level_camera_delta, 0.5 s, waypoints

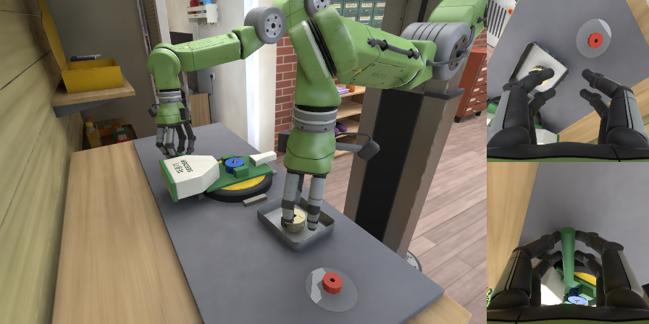R -198 344 688, 3 98 -20, 50 16 85, 16, tips 18 -16 146, 18 17 146, -18 17 146, -18 -16 146. L 92 290 361, -2 100 -1, -34 -1 -94, 42, tips 19 29 146, 18 -29 146, -18 -28 146, -18 29 146. Base. Camera 411, -2 48 88, 100 3 0

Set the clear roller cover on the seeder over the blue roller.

R500499500500500501485t500509497i501487495m501488496r501512496 L536535425501466498501t500500500i500500500m500500500r500500500 B500500500
